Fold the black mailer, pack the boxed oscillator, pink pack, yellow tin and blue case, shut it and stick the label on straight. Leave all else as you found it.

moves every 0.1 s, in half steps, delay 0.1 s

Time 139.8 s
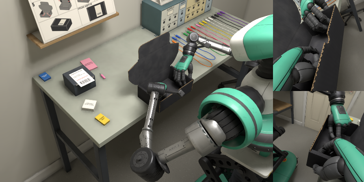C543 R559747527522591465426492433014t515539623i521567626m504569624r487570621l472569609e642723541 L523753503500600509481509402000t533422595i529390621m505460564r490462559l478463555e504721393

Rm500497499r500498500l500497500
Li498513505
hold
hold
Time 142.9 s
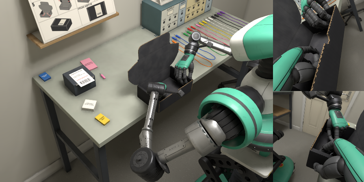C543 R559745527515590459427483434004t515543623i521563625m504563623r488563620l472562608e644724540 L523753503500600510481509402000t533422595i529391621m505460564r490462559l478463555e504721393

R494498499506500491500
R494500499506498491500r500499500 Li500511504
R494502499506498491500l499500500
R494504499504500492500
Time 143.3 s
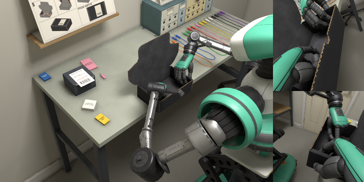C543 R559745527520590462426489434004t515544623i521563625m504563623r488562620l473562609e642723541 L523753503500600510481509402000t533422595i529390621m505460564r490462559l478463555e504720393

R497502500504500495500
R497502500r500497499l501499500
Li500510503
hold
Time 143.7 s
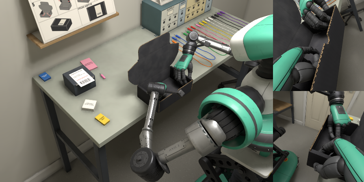C543 R559745527523591465426493433004t515543623i521562625m504563623r487562621l472562609e641722541 L523753503500600510481509402000t533422595i529390622m505460564r490462559l478463555e504720393

R497504500499500498500
R498506501494500495500
R500510500490498490500
R502512499488498487500
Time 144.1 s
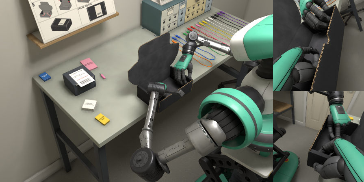C543 R559745527525589463426493434004t515544623i521562625m504563623r487562620l473562609e641723541 L523753503500600510481509402000t533422595i529390622m505460564r490462559l478463555e504720393

R503514498487498485500
R506518498487498485500t504523489l499499500
R506520498488498484500 Li500511503
hold
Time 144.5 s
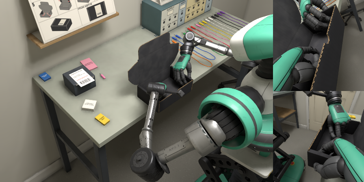C543 R559746527531584457426493433004t514544623i521563625m504563623r487562620l472562609e637722541 L523753503500600510481509402000t533422595i529390621m505460564r490462559l478463555e504720393

R508522497492500489500t504526487i499484494r501499500l501499500
Li501512503
hold
hold
R503510498495500494500 L499498496
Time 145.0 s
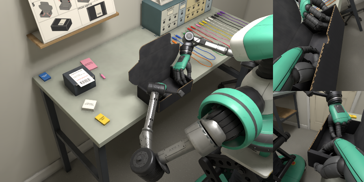C543 R559746527532584457427493432004t514544623i520563625m504563623r488562621l472562609e636722541 L523754503500600509481509402000t533422595i529389621m505460564r490462559l478463555e504721393

R501502502499500498500 L500478497i500513504
R499500508499502498500 L501466509
R496500518 L505468524492500503500i499504501
R491500536 L503478545i500492498
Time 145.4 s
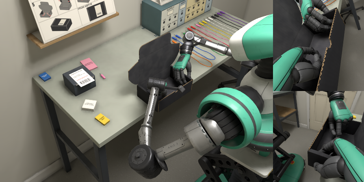C543 R559745528531585458426494433004t514545623i520563625m504564623r488563621l472562609e637722541 L523749504499600505481505402000t533422595i529402624m505460564r490462559l478463555e503720396

R489502553496502498500 L501488566497502502500i500490497
R487502564499504498500 L499492577i500491497
R487502564499506498500 L499494577498502501500i500495499
R486502562 L499494577498502501500
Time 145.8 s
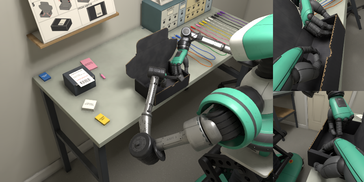C543 R557745539531585456425493434004t515545623i520564625m504564623r488563621l472562609e632719542 L523747517498600503480502402000t533422595i529392621m505460564r490462559l478463555e503721410

R488502558499504498500t503518491i500487496m500497499 L502494570498502501500i500499500
R493504537502502499500t501506498i500495499m500499500r500499500l500499500 L508494549
R496504515503502500500t500499500i500501500m500501500r500501500l500501500 L513494525498498501500
R500504500503500500500t500499500i500501500r500502500l500502500 L517494510
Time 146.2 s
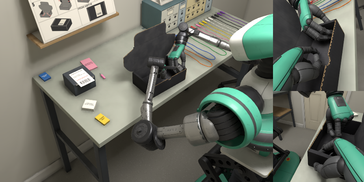C543 R554745549530585456424493436005t515544623i520564626m504564624r488563621l472562609e626715543 L524745529498600501479500402000t533422595i529390621m505460564r490462559l478463555e505720425

R502504499503500500500t500499500i500502500m500502500r500503500l500503500 L517494507
R502504499504500499500t500498500i500502500m500503500r500503500l500503500 L511496505
R500502497506502501500t500497500i500503500m500504500r500503500l500503500
R500486497508502504500r500501500e519496509
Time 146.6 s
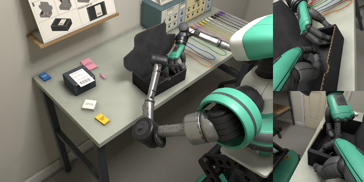C543 R554746549529586459424495436010t515542623i520567626m504567624r488566621l472565609e626715544 L527744530498600500479500402000t533422595i529390621m505460564r490462559l478463555e506720427

R500466497511502512500t500494500m500501500r500498500l500502500
R498440501517502520500t500491501i501499500m500500501r500498500
R497426507520502525500t500491501i501497500m500499501
R504428519521506529500t500493501m500498501l500501500
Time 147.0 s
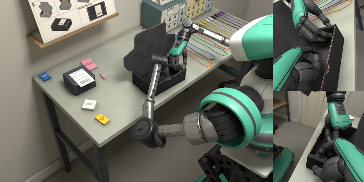C543 R554738549520592467423494436019t514534623i520568626m504569624r488565621l472567609e631714545 L527744530498600501479500402000t533422595i529390621m505460564r490462559l478463555e506721427

R515442531520512530500m500497501r500501500 L500500500
R534466550514518529500
R545484566510522530500t501498500
R554496574507524530500
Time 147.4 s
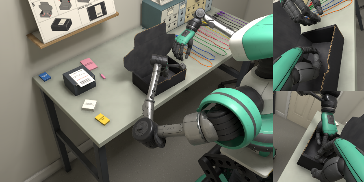C543 R557728557498598479420486442021t514529624i521566626m504566625r488566621l472568609e642712548 L527744530498600501479500402000t533422595i529390621m505460564r490462559l478463555e506720427

R554498574505526531500
R558500579503528528500e579500487
R561500587502528523500
R565500593499526518500
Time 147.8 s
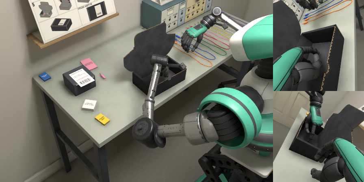C543 R567727573474595485415470457023t515528624i521566626m504566625r488566621l472568609e659714545 L527744530498600501479500402000t533422595i529390621m505460564r490462559l478463555e506720427

R561500587498524514500
R539500558497516507500
hold
hold
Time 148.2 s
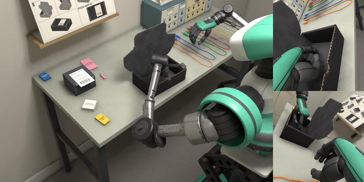C543 R577727588464593488412462470023t515528624i521566626m504566625r488566621l472568609e667713544 L527744530498600501479500402000t533422595i529390621m505460564r490462559l478463555e506720427

hold
hold
Rt504502500i500504500m500501500
Rt528515497i502525500m500512503r499505502l500501500
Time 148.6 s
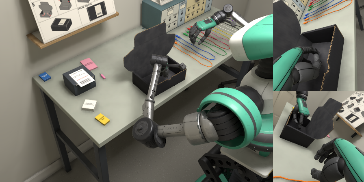C543 R577727588465593488412463470023t515528624i521566626m504566625r488566621l472568609e666713544 L527744530498600501479500402000t533422595i529390621m505460564r490462559l478463555e506720427

Rt546533485i503548494m499545503r498521503l497510500
R500500500t546550469i505567476m500564493r496552495l492527496
Rt521557457i504551474m500569476r496563483l490542487
Rt497547463i502527481m501543477r497550479l490543478
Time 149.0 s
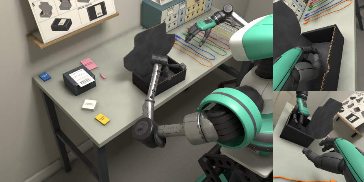C543 R577727588465593488412463470041t567565605i525624614m504618626r485602623l467586608e666713544 L527744530498600501479500402000t533422595i529390621m505460564r490462559l478463555e506720427

Rt487529476m501520486l496526483
Rt495510491i501500500m500503498
Rt498497505i501492507m500473516r501492506l500502497
Rt494489513i503486512m500419513r503451518l502478513
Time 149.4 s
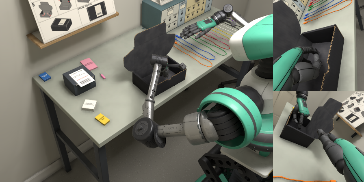C543 R577727588465593488412463470026t560602574i526639602m504648608r483638604l461619589e666713544 L527744530498600501479500402000t533422595i529390621m505460564r490462559l478463555e506720427

Rt483483517i502475517m501396473r506408494l511434507
Rt473483514m501423441r506412454l517420477
Rt477490507i501488507m501469445r504448441l514442456
Rt485495502i500494503r502487461l508481458
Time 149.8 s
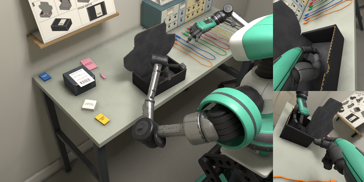C543 R577727588465593488412463470000t546585595i529614619m505540578r489540586l472543586e666713544 L527744530498600501479500402000t533422595i529390621m505460564r490462559l478463555e506720427

Rt491493497i500496501m500501493r501500488
Rt501493497r500501494l501501493
Rt500496499i500499500m500500499 L498512501
Rt500497500l500500499 L496536501500504500500
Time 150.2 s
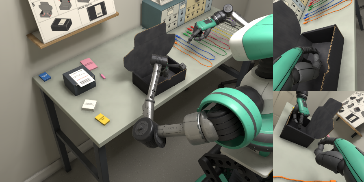C543 R577727588465593488412463470000t533580594i529610621m505541564r490537561l478537555e666713544 L527744530498600501479500402000t533422595i529390621m505460564r490462559l478463555e506720427

R485498506500502503500 L496550498
R456498517499502506500 L496546495
R432498522497504507500 L497536492
R422498519497504507500 L497536490
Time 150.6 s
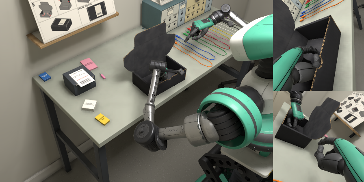C543 R572727590462592488413460471000t533578594i529610621m505540564r490537559l478537555e663713545 L526752530498600502478501403000t533422595i529389621m505460564r490462559l478463555e507723426

R428498506497506507500 L497538490i499502501e499504488
R437498484499508506500 L500536493
R460502465501510502500 Lt499500500
R489504451502510499500
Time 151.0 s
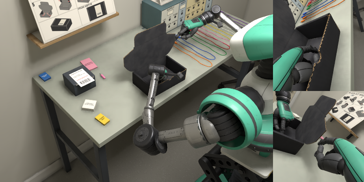C543 R558726589458590488413457475000t533578594i529610621m505540564r490537559l478537555e652714546 L525753529500600505478505403000t533422595i530385619m505460564r490462559l478463555e507723422

R514504445500512497500e569508482 Li498507503
R525504440499512496500 Lt500501500
R519502437501514494500 Li498508503
R505500435501518492500 Li498509504
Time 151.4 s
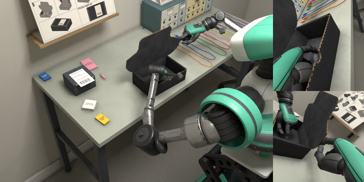C543 R561727577460591492410459483000t533578594i527610621m505540564r490537559l478537555e664716543 L526753529500600506477506403000t532422594i530385619m505460564r490462559l478463555e507724422

R489498434501522492500
R477496435500524493500i503502500 L502530496487500507500i498509504
R465496441500528493500i504502500 Li498511504
R454496450499532496500i504502499 Li498512504
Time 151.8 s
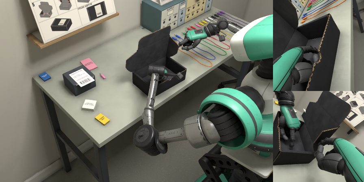C543 R559726564465594499406465498000t533578594i527609622m505540564r490537559l478537555e673714541 L526753529500600506477506403000t532422594i529385619m505460564r490462559l478463555e507724422

R441496463500536500500i503502499 Li498513505
R434496477501538502500
R430498496501534502500 Li498514505
R431504518500526500500i501503498 Li498515505
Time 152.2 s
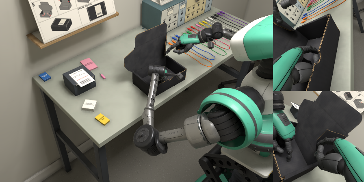C543 R548725557467594507408466521000t533578594i530608622m505540564r490537559l478537555e666717541 L526753529500600506477506403000t532422594i529386620m505460564r490462559l478463555e507724422

R446508524500518500500 Li498516505
R471506518i500503498 L499530496t501500500i498517505
R506500505502496499500 Li498518505
R539496499502482499500i499504499
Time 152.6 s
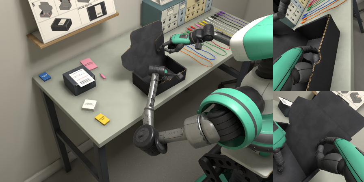C543 R539726560467594510411466530000t533578594i531609621m505540564r490537559l478537555e655721542 L526753529500600507477506403000t533422594i529386620m505460564r490462559l478463555e507724422

R562494500500474500500 Li498518506
R569496507499472498500
R569496517499472496500i499500500 Li498518506
R566498526498474494500i499500501 Li498520506
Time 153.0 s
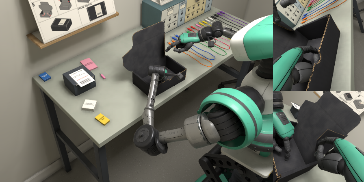C543 R551725559466594506407466514000t533578594i530612620m505540564r490537559l478537555e667716542 L526753529500600507477507403000t533422594i529387620m505460564r490462559l478463555e507724422

R567496518497478492500i499499501 L500506493488500504500i498521506
R573494489496484488500i500498501 L499462488490498503500
R578490458498492484500 L496418488494498502500t500500501i498521505
R580488437500498483500i500499500 L496386488502498499500t499500500i499505501
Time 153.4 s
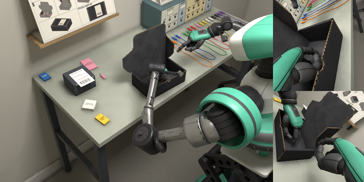C543 R566724560472596500404472502000t533578594i529611621m505540564r490537559l478537555e679708541 L526749528500600504478504403000t533422594i527404625m505460564r490462559l478463555e506723422

R551490434498500484500 L482394479506502498500i501488497
R499494444498500484500 L454422457508506497500i502485496
R455496458499502486500 L425454441509510496500
R437496464499504486500 L409474433511512495500i501493498
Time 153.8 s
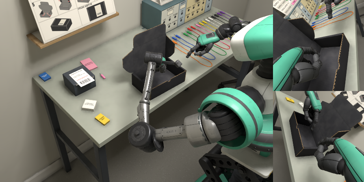C543 R572722547482598500402482502000t533578595i529610621m505540564r490537559l478537554e687697539 L520730522502600510476510403000t532422594i528395623m505460564r490462559l478463555e502717420

R437494464499504486500 L407482429513514493500
R440494462501502487500 L407482427511514495500
R456494470500502490500 L405484430512514496500
R478498484 L398488441514516495500
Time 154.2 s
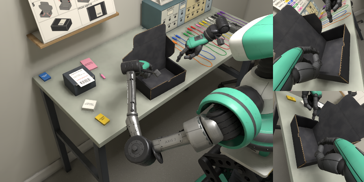C543 R560722540492600500400492504000t533578594i529610621m505540564r490537559l478537554e667710545 L502725508506598518467519408000t532422594i529390621m505460564r490462559l478463555e499714403

L392494460513518493500
L385502482513518493500
L381506500514520492500
L380510505514520492500
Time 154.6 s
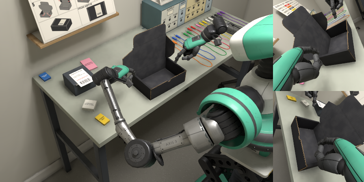C543 R559722539493600500400493505000t533578594i529610621m505540564r490537559l478537554e662711546 L480724501514595527457530415000t532422594i529390621m505460564r490462559l478463555e499713399

L406508507511518495500
R500500500 L451506504
hold
hold
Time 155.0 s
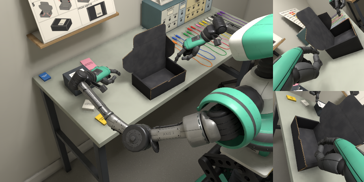C543 R559722540493600500400493504000t533578594i529610621m505540564r490537559l478537554e662711546 L465726502521592532450538422000t532422594i529390621m505460564r490462559l478463555e497709413

hold
R463514490500500497500
R424526481503500493500
R401532473503500493500
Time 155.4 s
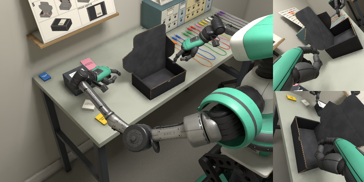C543 R555723538494600500400494504000t533578594i529610621m505540564r490537559l478537554e660712546 L465725502520593531450537422000t532422594i529390621m505460564r490462559l478463555e497709413

R403534472504500495500 L497500500
R410540474504500495500
R419548477504500495500
R444568484
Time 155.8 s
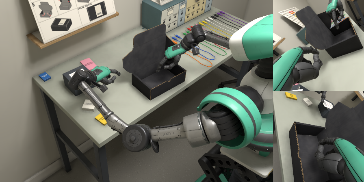C543 R536731533500600502400499504000t533578594i529610621m505540564r490537559l478537554e639716545 L465726502520593531450537422000t532422594i529390621m505460564r490462559l478463555e497709413

R471586491
R493586497
R502572499 L499500506502500499500
R504554499 L485502531505500496500
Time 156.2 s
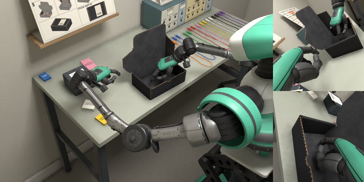C543 R530747532500600502400500504000t533578594i529610621m505540564r490537559l478537554e634721541 L465726502520593531450537422000t532422594i529390621m505460564r490462559l478463555e497709413

R504542499 L477504556508500497500
R507536500 L495504568508500497500
R511536502 L523502560506496498500
R510536500 L543504533502492499500
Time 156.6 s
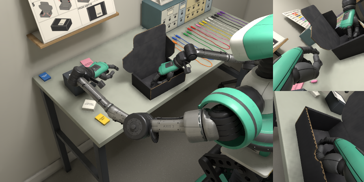C543 R531753532497600502400497504000t533578594i529613620m505540564r490537559l478537554e637724540 L463726513523591536451542424000t532422594i529390621m505460564r490462559l478463555e498706424

L551504502500490500500
L553506474498488501500e503542416
L553506461496488501500e503534406
Ri499493503 L561504465494486502500e504522413
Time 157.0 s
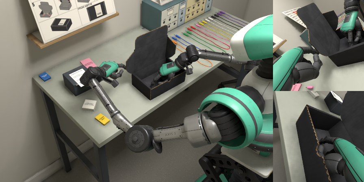C543 R532754532494600502400494504000t533578594i530615619m505540564r490537559l478537554e640725539 L474726512519591537457541420000t532422594i528390622m505460564r490462559l478463555e499713415

L568502481494482502500
Ri499492503 L572498494492478503500
R502526499502500486500i499491503 L575498505491474501500i502498499
Ri499491504 L571498520493470500500i503497499
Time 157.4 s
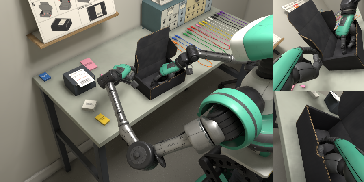C543 R532754532494600502400494504000t533578594i529615619m505540564r490537559l478537554e640726539 L487726508511593534469536412000t532422594i527392622m505460564r490462559l478463555e500716399

Ri499491504 L563496536497466500500
L551496550500464500500i503497499
Ri499489505 L537496562503464500500
Rt500501500i499488505 L515502568503468500500
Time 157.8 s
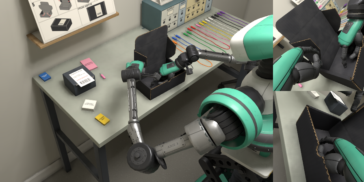C543 R532754532494600502400494504000t533578594i529615619m505540564r490537559l478537554e640726539 L499726515503594533491533406000t532422594i529391622m505460564r490462559l478463555e501717397

Ri499487505 L498506568502476499500
Ri498485505 L490506547500486500500
L492504516500498500500i500498499
Ri498484506 L491500477500512500500
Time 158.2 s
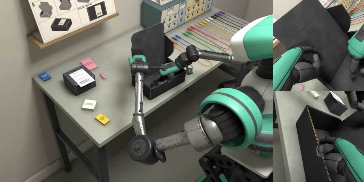C543 R531754532494600502400494504000t533579594i529614619m505540564r490537559l478537554e640726539 L499726526498594534505534406000t532422594i530390622m505460564r490462559l478463555e502720408

R501528502t500499500i499483506 L487496448500522500500i499498499
R494528512i499482506 L479492436498528501500
R483528525i498481506 L471494437497528500500
R477530534i497484505 L459498443494526499500i499500499
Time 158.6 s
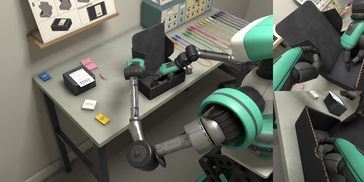C543 R530753532493600502400493504000t533578594i531610621m505540564r490537559l478537554e639725539 L498725515503594534490534407000t532422594i530389621m505460564r490462559l478463555e501717400

R475534538i496486503 L453500445493524500500i499501500
R475534540i495487503 L474498437488518501500
R478534538i494489503 L504496423486512501500i500501501
R494536522i492491503 L529494414484506502500
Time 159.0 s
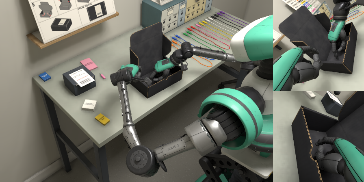C543 R525753538493600501400493502000t533578594i535605622m505540564r490537559l478537554e635724540 L493724502506596529477529407000t532422594i529389621m505460564r490462559l478463555e500713392

R508528504i491491503 L539494417484502502500
R514492499502504486500i491492503 L528498447488500501500
R512448503500506490500i492490503 L510500480
R509408506499504498500i493492502e491462521
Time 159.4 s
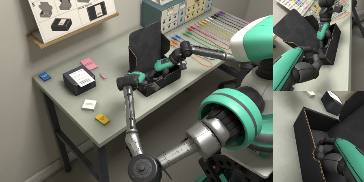C543 R526751539496600501400495503000t533578594i528602624m505540564r490537559l478537554e634724540 L499723488505598521475521406000t532422594i529390621m505460564r490462559l478463555e501705377

R513390498500502503500i500505498
R536400489499502506500i503510497
R561422483499504506500i505510497
R584444479499506506500
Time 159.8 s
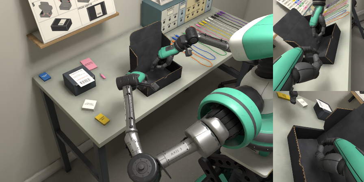C543 R531731537492600501400492506000t533578594i527606623m505540564r490537559l478537554e635718544 L498723488505598520475521406000t532422594i529390621m505460564r490462559l478463555e501705377

R598460481500506503500
R604474494500508503500
R606480510498508501500
R606486524498510501500
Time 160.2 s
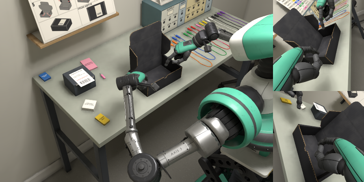C543 R550724535489599502401488511000t533578594i529609621m505540564r490537559l478537554e651715546 L499723488505598520475521406000t532422594i529390621m505460564r490462559l478463555e501705377

R600488532498510501500
R565494522
R527498510
hold
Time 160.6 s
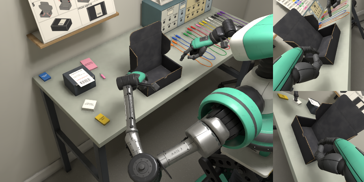C543 R566721540487599502402487516000t533578594i529609621m505540564r490537559l478537554e674707543 L499723488505598520475521406000t532422594i529390621m505460564r490462559l478463555e501705377

hold
hold
R502500499 Lt500502502
Lt499515515i498501501m500502512
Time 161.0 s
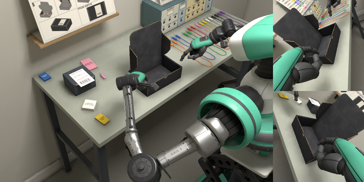C543 R566721540488599502402488516000t533578594i529609621m505540564r490537559l478537554e674707543 L498723488505598520475521406000t532422594i529390621m505460564r490462559l478463555e501705377

Lt494544530i497503502m500490539r500500502l501499501
Lt489571529i496504503m500459557r500500503l501499502
Lt487568516i497503502m501435547r500498506l501499503
Lt487552501i498502501m501443523l501500502
